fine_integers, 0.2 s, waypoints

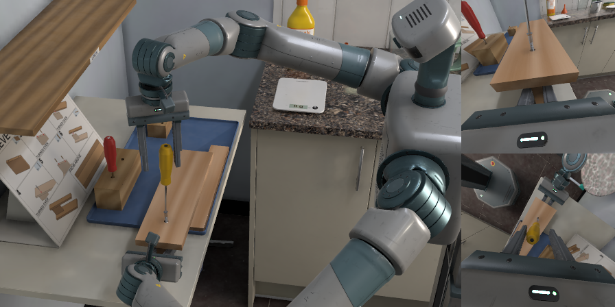R 610 101 282, 0 -1 -100, 91 42 0, 60. L 610 103 31, 4 -91 -41, -100 -4 0, 18. Base. Camera 201 1258 1136, 17 -81 -56, -98 -21 0
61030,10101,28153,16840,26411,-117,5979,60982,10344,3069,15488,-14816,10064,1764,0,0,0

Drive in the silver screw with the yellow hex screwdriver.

61057,10121,28153,8522,30189,-143,5979,60975,10391,2853,15573,-14896,9959,0,0,24,2
